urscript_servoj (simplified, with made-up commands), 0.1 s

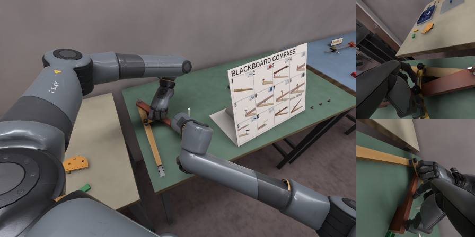R joints 50 17 -77 102 5 -64 23, 496 170 49, 53 -13 -84, 36 93 8, 35, tips 17 11 123, 27 82 125, 6 44 75, -13 40 67. L joints 71 57 -82 76 113 -102 -145, 529 310 34, 1 0 -100, 100 6 1, 18, tips 17 -21 107, 26 -68 108, 6 -44 74, -13 -41 67. Torso joints 618. Base. Head 25 49. Camera 118 32 571, 60 28 -75, 42 -91 0
right: servoj([0.8680, 0.3042, -1.3454, 1.7819, 0.0951, -1.1135, 0.3994])
right: rq_move(161)
right: set_thumb([0.017, 0.011, 0.123])
right: set_index([0.027, 0.082, 0.125])
right: set_middle([0.006, 0.044, 0.075])
right: set_ring([-0.013, 0.040, 0.067])
left: servoj([1.2409, 0.9971, -1.4383, 1.3210, 1.9664, -1.7865, -2.5335])
left: rq_move(207)
left: set_thumb([0.017, -0.021, 0.107])
left: set_index([0.026, -0.068, 0.108])
left: set_middle([0.006, -0.044, 0.074])
left: set_ring([-0.013, -0.041, 0.067])
set_torso([0.618])
set_base([0.000, 0.000, 0.0000])
set_head([0.4326, 0.8496])

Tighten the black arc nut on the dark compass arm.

right: servoj([0.8570, 0.3052, -1.3522, 1.7602, 0.0893, -1.0936, 0.4083])
right: set_thumb([0.024, 0.011, 0.124])
right: set_index([0.027, 0.083, 0.125])
right: set_ring([-0.013, 0.041, 0.067])
left: servoj([1.2194, 1.0402, -1.4042, 1.2546, 2.1317, -1.6836, -2.2493])
left: rq_move(231)
left: set_thumb([0.018, -0.026, 0.107])
left: set_index([0.026, -0.065, 0.107])
left: set_middle([0.006, -0.044, 0.073])
left: set_ring([-0.013, -0.041, 0.065])
set_torso([0.617])
set_base([0.000, 0.000, 0.0001])
